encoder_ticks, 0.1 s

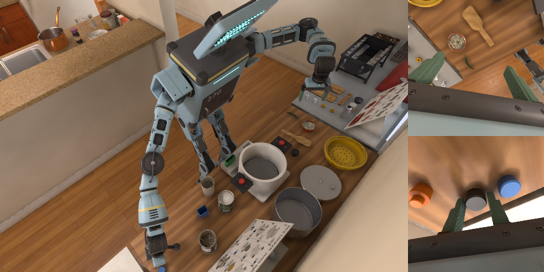R joints 73 57 -87 30 88 -60 -94, 409 -731 19, -9 -23 -97, 94 -34 0, 39. L joints 122 63 -100 112 97 -90 4, 439 322 311, 0 -1 -100, -71 -71 0, 105. Torso joints 474. Base. Camera 782 -665 1209, -49 37 -79, 67 74 -7
2883,2698,1061,2386,3050,1365,982,39,3432,2760,913,3318,3155,1025,2089,105,474,0,0,2048

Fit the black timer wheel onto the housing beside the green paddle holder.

2883,2698,1061,2388,3050,1365,983,0,3432,2759,913,3318,3155,1025,2089,105,474,0,0,2048
